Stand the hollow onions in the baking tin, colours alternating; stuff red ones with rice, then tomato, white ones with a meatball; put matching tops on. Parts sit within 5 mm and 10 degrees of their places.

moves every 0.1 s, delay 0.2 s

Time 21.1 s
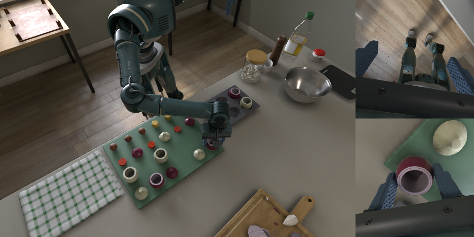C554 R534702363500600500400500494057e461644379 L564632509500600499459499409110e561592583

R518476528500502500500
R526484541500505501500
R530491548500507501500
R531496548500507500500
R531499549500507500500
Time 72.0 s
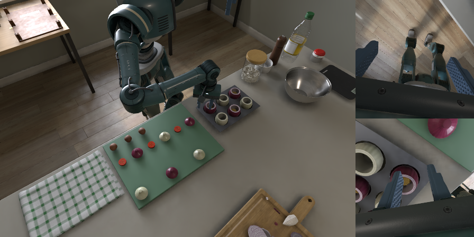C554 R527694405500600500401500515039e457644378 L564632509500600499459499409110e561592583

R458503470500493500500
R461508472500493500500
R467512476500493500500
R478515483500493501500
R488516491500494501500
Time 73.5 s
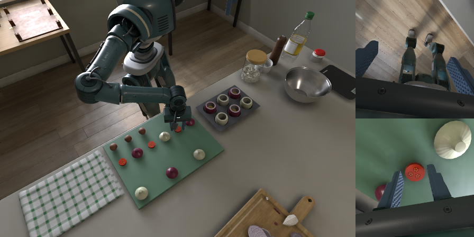C554 R498706385500600500400500493039e425631380 L564632508500600499459499409110e561592583

R500500500
R500500500500500500495
hold
hold
hold
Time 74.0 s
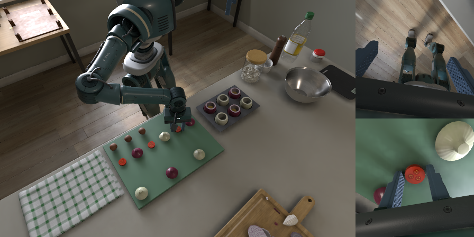C554 R498707385500600500400500493034e426632380 L564632509500600499459499409110e561592583

hold
hold
R500500500500500500497
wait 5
R500487500
R502474501500501500500
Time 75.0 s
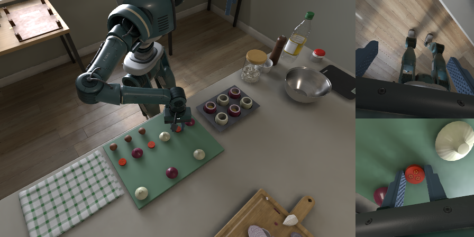C554 R498707385500600500400500493031e426632380 L564632509500600499459499409110e561592583

R514467509500502500500
R527471518500503500500
R539478524500503500500
R545487525500504501500e551521495
R548493525500504501500
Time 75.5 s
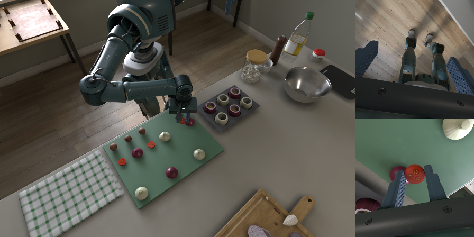C554 R506694390501600500400501497031e429633379 L564632509500600499459499409110e561592583

R549495523499504500500
R548498523500504500500
R550499522500504500500
R550500523500504500500
R549499524500504499500
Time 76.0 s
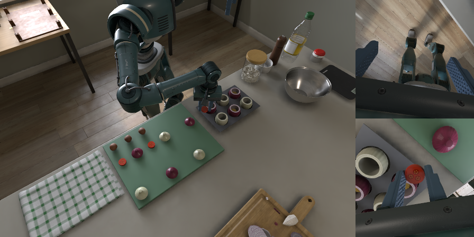C554 R531691402499600500400499504031e458643378 L564632508501600499459499409110e561592583

R547500527500504499500
R545501530499504499500
R541501535499504499500
R536502538500504499500
R530504540500504500500
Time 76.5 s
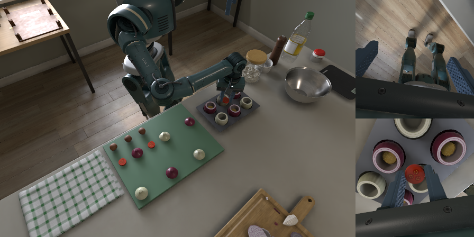C554 R557692415499600500401499512031e485647388 L564632508501600499459499409110e561592583

R524506537500504500500
R517507529500503499500
R510508520500503499500
R504505510
hold
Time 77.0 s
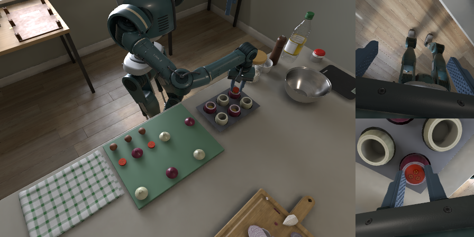C554 R570694433500600500402500518031e502648401 L564632509500600499459499409110e561592583

R500500500
hold
R500501500
R500504500
R500507500
R500507500
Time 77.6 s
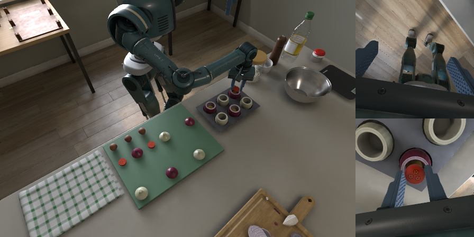C554 R571695435500600500402500519031e503648403 L564632509500600499459499409110e561592583

R500505500
R500503500500501500500
R500502500500501500508
hold
R500500500
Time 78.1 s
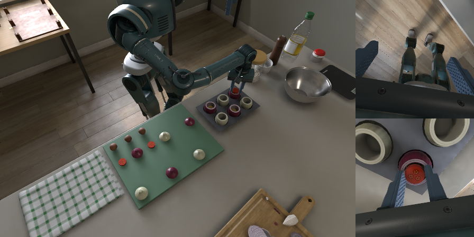C554 R571698435500600500402500520031e503649403 L564632509500600499459499409110e561592583

hold
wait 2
R493492494
R483484487
R470484478500498500500
R460489472500497500500
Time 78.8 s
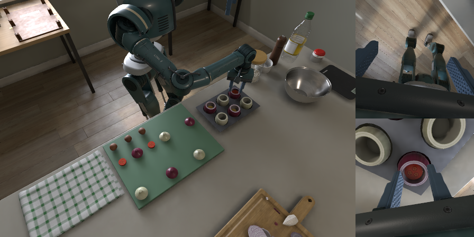C554 R569696433500600500402500520039e502649402 L564632509500600499459499409110e561592583

R455494468501497500500
R454497467501497501500
R454499467500497501500
R454499467500496501500
R454500467500496501500
